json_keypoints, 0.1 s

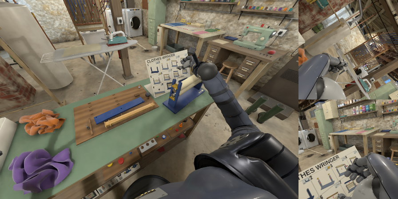R 554 -454 298, 79 17 -59, 42 -85 31, 37, tips 15 23 124, 21 74 125, 4 74 125, -12 76 122, -28 78 109. L 414 340 290, 67 -72 17, -73 -68 -3, 96, tips 15 12 123, 21 -106 124, 4 -106 125, -13 -107 122, -28 -104 102. Base. Head -26 46. Camera 123 -35 582, 63 -30 -72, -43 -90 0
{"right": {"points": [459.2, -474.5, 368.7, 541.7, -429.9, 288.7, 565.5, -478.0, 306.5], "thumb": [15.3, 22.7, 123.6], "index": [20.7, 73.9, 124.9], "middle": [4.2, 74.5, 124.9], "ring": [-12.3, 75.9, 121.7], "little": [-27.6, 78.0, 109.1]}, "left": {"points": [333.8, 427.0, 269.5, 371.9, 300.7, 288.5, 456.5, 380.0, 292.1], "thumb": [15.0, 12.0, 123.1], "index": [21.1, -105.6, 124.2], "middle": [4.0, -106.2, 125.3], "ring": [-12.5, -106.9, 121.5], "little": [-28.1, -104.4, 102.2]}, "base": [0.0, 0.0, 0.000], "head": [-0.450, 0.798]}

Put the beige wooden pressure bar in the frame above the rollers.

{"right": {"points": [476.5, -433.6, 367.9, 546.0, -378.9, 281.1, 580.1, -426.7, 300.2], "thumb": [14.9, 18.7, 124.0], "index": [20.7, 75.8, 124.9], "middle": [4.2, 74.9, 125.0], "ring": [-12.3, 75.7, 121.7]}, "left": {"points": [333.9, 427.0, 269.7, 371.9, 300.7, 288.7, 456.5, 380.0, 292.3]}, "base": [0.1, 0.0, 0.000]}
